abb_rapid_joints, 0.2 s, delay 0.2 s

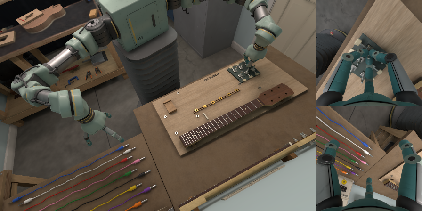R joints 89 74 -80 109 -129 121 84, 419 -422 167, 1 0 -100, 0 100 0, 142, tips 0 -82 147, 71 41 147, -71 41 147. L joints 82 57 -91 92 -139 120 54, 465 421 58, -18 20 -96, 52 85 8, 2, tips 0 8 146, 8 -5 146, -8 -5 146. Torso joints 396. Base. Camera 795 -282 739, -51 17 -84, 53 83 -16
T_ROB_R: MoveAbsJ [89.0,73.5,-80.2,109.2,-129.3,121.2,84.2], vmax, fine, tool0;
T_ROB_R: g_MoveTo 142.1;
T_ROB_R: Set_thumb [0.0,-81.8,146.7];
T_ROB_R: Set_index [70.7,40.8,146.7];
T_ROB_R: Set_middle [-70.7,40.8,146.7];
T_ROB_L: MoveAbsJ [82.0,57.2,-91.5,91.9,-139.2,120.0,53.6], vmax, fine, tool0;
T_ROB_L: g_MoveTo 1.9;
T_ROB_L: Set_thumb [0.0,7.8,146.4];
T_ROB_L: Set_index [8.3,-4.6,146.1];
T_ROB_L: Set_middle [-8.2,-5.0,145.8];
Set_torso [396.1];
Set_base [0.0,0.0,0.0];

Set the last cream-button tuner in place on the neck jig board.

T_ROB_R: MoveAbsJ [89.0,73.5,-80.3,109.1,-129.3,121.2,84.2], vmax, fine, tool0;
T_ROB_L: MoveAbsJ [76.3,64.4,-83.2,96.1,-132.6,109.4,55.8], vmax, fine, tool0;
T_ROB_L: g_MoveTo 0.0;
T_ROB_L: Set_thumb [0.0,-3.8,140.3];
T_ROB_L: Set_index [-7.5,3.8,136.5];
T_ROB_L: Set_middle [7.3,3.8,135.8];
